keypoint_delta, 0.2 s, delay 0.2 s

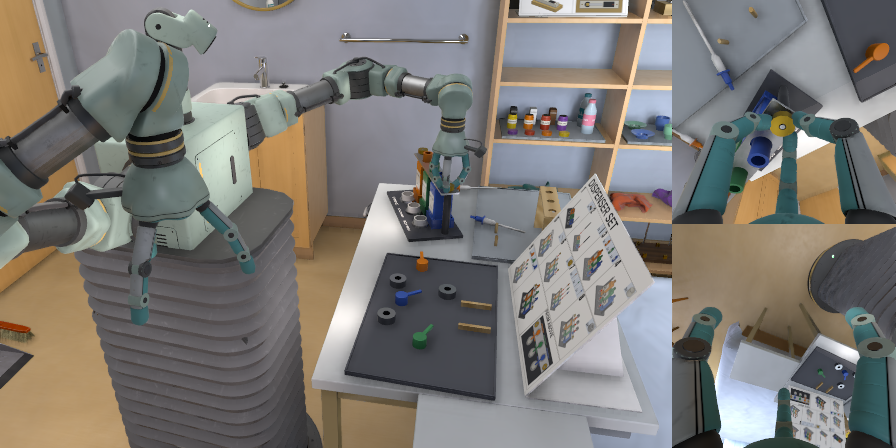R -199 362 561, 0 100 0, 30 0 95, 142, tips 0 -82 147, 71 41 147, -71 41 147. L 276 583 1299, 0 100 0, -33 0 -94, 21, tips 0 18 146, 14 -15 146, -16 0 144. Base. Camera 1537, -1 47 88, 100 2 0

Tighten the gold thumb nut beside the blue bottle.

R501500500t500500500 L502500500505501513493501486t499480489i484532482m530491487 B500500500
